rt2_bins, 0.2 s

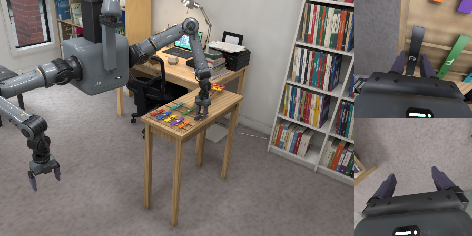R 333 -507 855, 0 0 -100, 0 100 0, 94. L 322 538 830, 0 0 -100, -99 -13 0, 40. Base. Camera 1458 -890 1808, -60 63 -49, 70 71 6

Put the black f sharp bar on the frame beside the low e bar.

0 128 128 128 128 128 128 0 128 129 125 128 129 126 217 128 128 128
